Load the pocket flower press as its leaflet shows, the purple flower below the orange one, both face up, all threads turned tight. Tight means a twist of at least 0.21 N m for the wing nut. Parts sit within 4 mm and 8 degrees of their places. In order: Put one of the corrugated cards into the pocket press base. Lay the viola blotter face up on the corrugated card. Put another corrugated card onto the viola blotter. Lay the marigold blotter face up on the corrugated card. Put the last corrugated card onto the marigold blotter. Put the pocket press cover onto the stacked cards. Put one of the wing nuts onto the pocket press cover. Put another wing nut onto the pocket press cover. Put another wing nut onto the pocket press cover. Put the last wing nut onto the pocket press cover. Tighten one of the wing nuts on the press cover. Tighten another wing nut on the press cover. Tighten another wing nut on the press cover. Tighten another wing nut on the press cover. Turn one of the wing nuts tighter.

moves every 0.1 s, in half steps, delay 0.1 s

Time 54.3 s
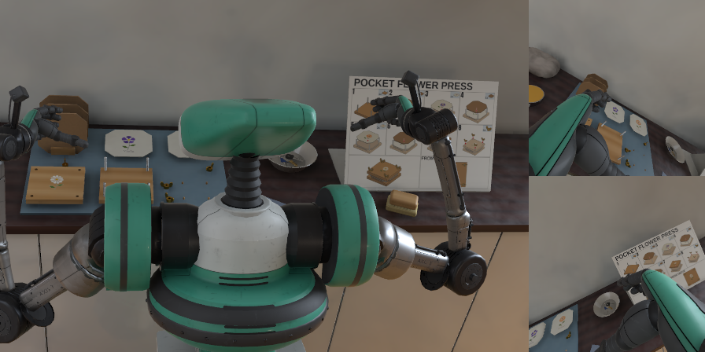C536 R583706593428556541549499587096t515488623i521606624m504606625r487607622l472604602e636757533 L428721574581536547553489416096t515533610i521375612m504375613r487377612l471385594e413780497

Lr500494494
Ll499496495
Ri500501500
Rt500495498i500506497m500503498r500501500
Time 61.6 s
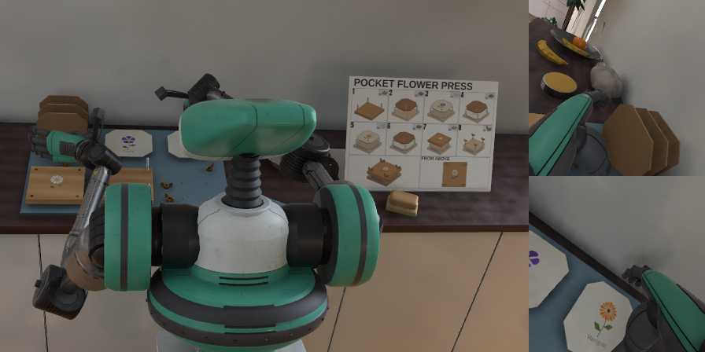C536 R485778667500600500486500599096t515472614i521621615m504622615r487623612l471619590e552733585 L407769638485534593599500516096t515527614i521379615m504378616r487378612l471382591e431788521

hold
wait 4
R502498501
hold
R501498498
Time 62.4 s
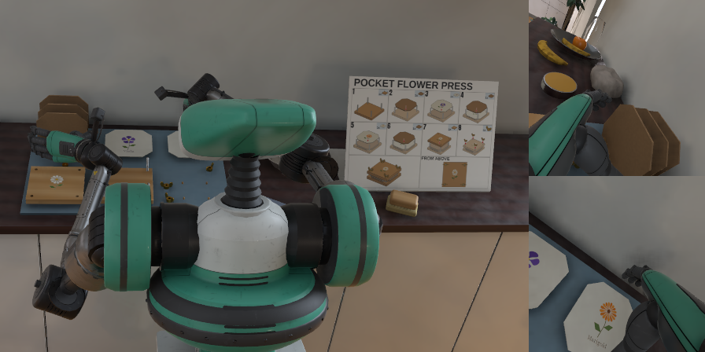C536 R485778668500600500486500599096t515472614i521621615m504622615r487623612l471619590e552733585 L407769638485534593599500516096t515527614i521379615m504378616r487378612l471382591e431788521

hold
L496504505
L491512516
L489516526500498500500
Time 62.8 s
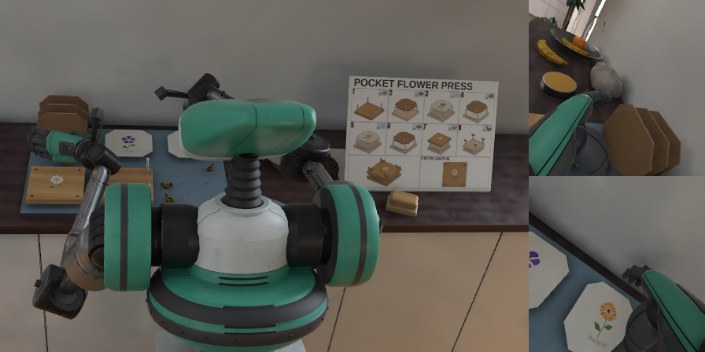C536 R485778667500600500486500599096t515472614i521621615m504622615r487623612l471619590e553733585 L406770640485534593599500516096t515527614i521379615m504378616r487378612l471382591e431788522

L490514528
L493510527
L494506523
L497502518
